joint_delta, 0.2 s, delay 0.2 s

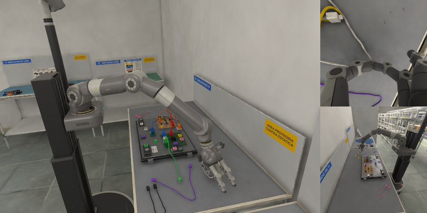R joints 34 71 -2 56 -13 44 31, 700 -456 29, 18 -18 -97, 23 -95 22, 0, tips 0 -13 158, 30 94 176, 0 6 160, -30 94 176. Torso joints 882. Base. Camera 302 -1188 739, 18 92 -36, 98 -21 -6

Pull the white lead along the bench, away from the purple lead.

R502507500500502491502500t500506496i500500500m500491495r500501500 B500500500
